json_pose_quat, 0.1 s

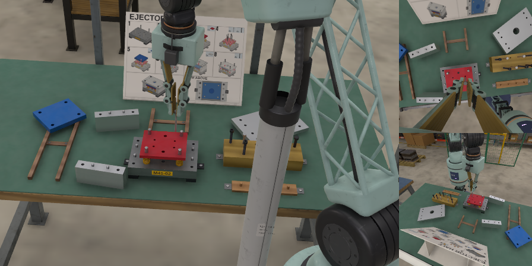R 567 388 209, 0 0 -100, -26 -97 0, 10. Base. Camera -619 326 1069, 78 -1 -63, 3 -100 5
{"arm": {"position": [0.567, 0.388, 0.209], "rotation": [0.000, -0.991, 0.132, 0.002], "gripper": 0.010}, "base": [0.000, 0.000, 0.000]}

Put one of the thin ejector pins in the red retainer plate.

{"arm": {"position": [0.567, 0.389, 0.199], "gripper": 0.000}}
